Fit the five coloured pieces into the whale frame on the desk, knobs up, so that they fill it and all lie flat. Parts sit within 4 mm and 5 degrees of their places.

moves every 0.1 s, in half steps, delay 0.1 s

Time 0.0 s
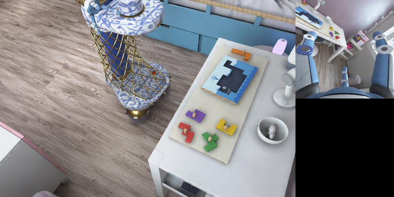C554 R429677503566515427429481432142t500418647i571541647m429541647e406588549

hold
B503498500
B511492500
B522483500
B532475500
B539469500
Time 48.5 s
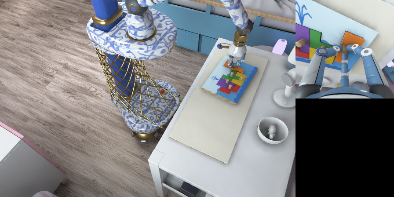C554 R591749481499600502569499573009t500486646i511506646m490506646e543621479

hold
hold
hold
R500502500t500506497i494496497m507495496
Rt500501500i499500500m501500500
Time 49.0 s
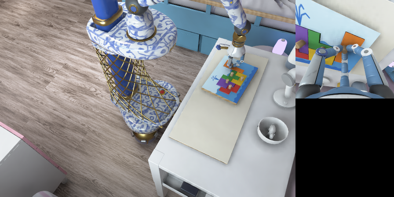C554 R591750481501600500569499573009t500486646i511506646m490506647e543621480

Rt500499500i501500500m499500500
Rt500498500i501501500m499501500
Rt500498499i502501499m498501499
Rt500497500i502501500m498501500
R497486500t500492500i507504500m491505500
R497470500t500487500i512507500m487507500
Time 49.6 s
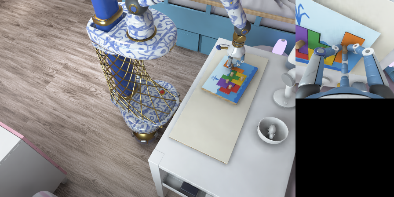C554 R591750481501600500569499573016t500483646i514508646m488507646e543621480

R500448500t500490500i510505500
R497432500499500499500
R484422504490500495500
R471420507479500492500i501501500e458422572
R456418514469500487500
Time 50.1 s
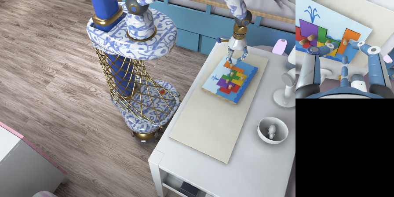C554 R590736481503600497569500573042t500471647i525514646m475514647e537609483

R444420516461502484500
R441432516461502484500
R448450515465500486500
R466470507475500491500
R483486505485500495500
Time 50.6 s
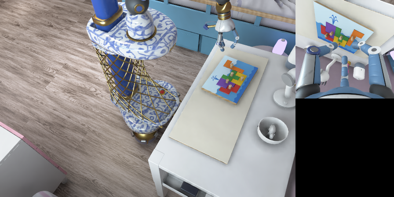C554 R576717483517593467570512570042t500471647i525515646m475514647e521591513

R493496501
hold
hold
hold
hold
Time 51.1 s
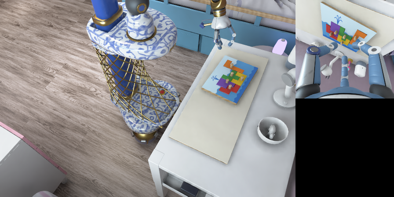C554 R574715484519590461570515570042t500471647i525515646m475514647e518591520

hold
hold
hold
hold
hold
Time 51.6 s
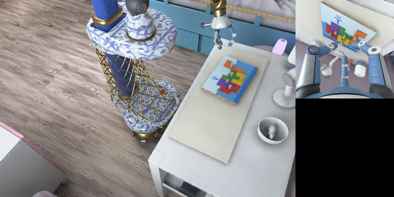C554 R574715484519590461570515569042t500471647i525515646m475514647e518591520

done
